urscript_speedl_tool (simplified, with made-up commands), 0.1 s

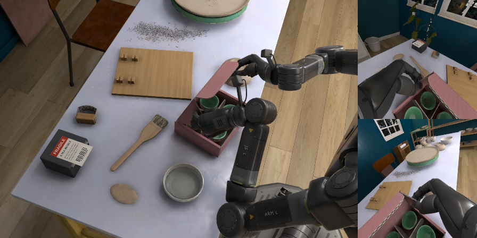R 222 927 812, -76 65 8, 18 8 98, 0, tips 16 40 124, 25 53 126, 8 53 125, -10 43 56, -22 41 51. L 96 927 630, -31 71 63, 85 -9 52, 0, tips 15 -39 124, 24 -52 125, 7 -52 125, -10 -43 56, -22 -42 50. Base. Camera 1114, 3 83 55, 100 -4 0

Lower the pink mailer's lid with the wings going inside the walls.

right: speedl(in_tool([-0.026, -0.036, 0.006, -0.10, 0.37, 0.53]), a=5)
right: rq_move(255)
right: set_thumb([0.000, 0.000, 0.000])
right: set_index([0.000, 0.000, 0.000])
right: set_middle([0.000, 0.000, 0.000])
right: set_ring([0.000, 0.000, 0.000])
right: set_little([0.000, 0.000, 0.000])
left: speedl(in_tool([-0.028, 0.034, 0.006, 0.06, 0.37, -0.50]), a=5)
left: rq_move(254)
left: set_thumb([0.000, 0.000, 0.000])
left: set_index([0.000, 0.000, 0.000])
left: set_middle([0.000, 0.000, 0.000])
left: set_ring([0.000, 0.000, 0.000])
left: set_little([0.000, 0.000, 0.000])
set_base([0.000, 0.000, 0.00])
